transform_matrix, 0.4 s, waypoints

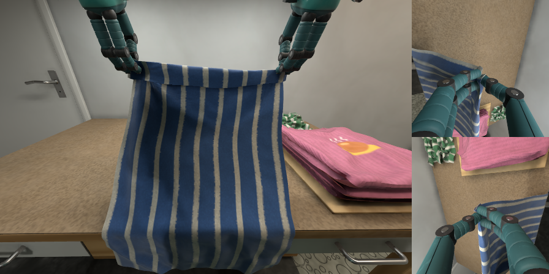R 540 -173 1087, 42 0 -91, -91 -1 -42, 0, tips 0 -6 144, 12 2 147, -12 7 144. L 538 162 1089, 42 0 -91, 91 -1 42, 0, tips 0 7 145, 12 -7 146, -12 -6 146. Base. Head 0 26. Camera 200 0 1077, 90 0 -43, 0 -100 0
right matrix: 0.003 -0.909 0.417 0.540 -1.000 -0.006 -0.005 -0.173 0.007 -0.417 -0.909 1.087; gripper: 0.000; thumb: 0.000 -0.006 0.144; index: 0.012 0.002 0.147; middle: -0.012 0.007 0.144
left matrix: 0.007 0.908 0.418 0.538 1.000 -0.008 0.001 0.162 0.004 0.418 -0.908 1.089; gripper: 0.000; thumb: 0.000 0.007 0.145; index: 0.012 -0.007 0.146; middle: -0.012 -0.006 0.146
base: 0.000 0.000 0.000
head: 0.001 0.449

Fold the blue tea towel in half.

right matrix: 0.003 -0.869 0.495 0.584 -1.000 -0.006 -0.005 -0.173 0.007 -0.495 -0.869 1.079; thumb: 0.000 0.005 0.138; index: 0.012 -0.011 0.141; middle: -0.012 0.004 0.143
left matrix: 0.007 0.869 0.494 0.583 1.000 -0.009 0.002 0.162 0.006 0.494 -0.869 1.081; thumb: 0.000 -0.009 0.137; index: 0.012 0.004 0.142; middle: -0.012 0.006 0.141
